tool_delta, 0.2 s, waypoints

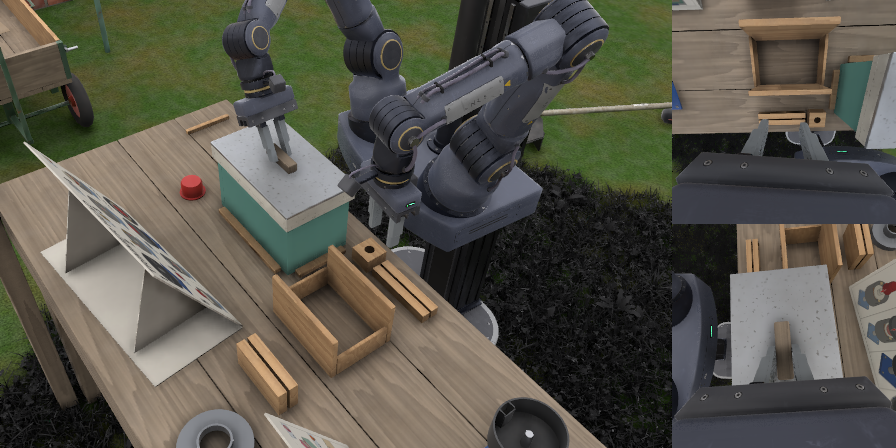R -74 854 1050, 28 88 -37, -79 0 -61, 22. L 120 831 823, 0 100 0, -52 0 86, 44. Base. Camera 1049, 3 71 71, 100 -4 0

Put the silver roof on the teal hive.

R498500503500500500492 L500500500 B500500500
